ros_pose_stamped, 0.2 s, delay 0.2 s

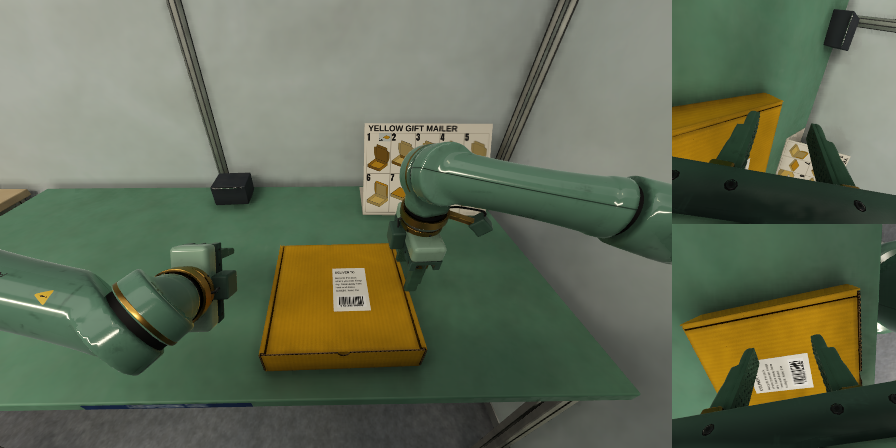R 507 -131 163, 10 0 -99, -99 -4 -10, 56. L 484 189 189, 82 3 -57, 57 2 82, 50. Base. Head 0 38. Camera 177 0 526, 79 0 -61, 0 -100 0
right_pose: {position: {x: 0.5067, y: -0.1307, z: 0.1631}, orientation: {x: -0.721, y: 0.691, z: -0.037, w: 0.035}}
right_gripper: {position: 0.0559}
left_pose: {position: {x: 0.4839, y: 0.1889, z: 0.1894}, orientation: {x: 0.615, y: 0.639, z: 0.332, w: 0.321}}
left_gripper: {position: 0.0505}
base: {forward: 0.0000, left: 0.0000, turn_left: 0.000}
head: {pan: 0.000, tilt: 0.658}

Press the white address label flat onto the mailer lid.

right_pose: {position: {x: 0.5024, y: -0.1817, z: 0.1792}, orientation: {x: -0.721, y: 0.691, z: -0.037, w: 0.034}}
right_gripper: {position: 0.0599}
left_pose: {position: {x: 0.4840, y: 0.1890, z: 0.1893}, orientation: {x: 0.615, y: 0.639, z: 0.332, w: 0.321}}
